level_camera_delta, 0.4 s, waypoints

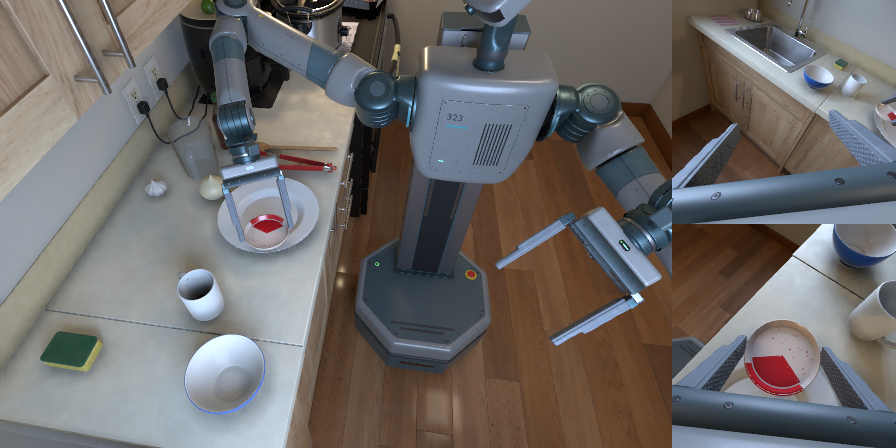R -182 736 609, 19 81 -55, -94 -1 -34, 107. L 299 576 324, -81 50 -31, -52 -36 77, 128. Camera 819, -2 76 65, 100 2 0

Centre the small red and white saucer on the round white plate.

R487514600501490500490 L500500500500500500500
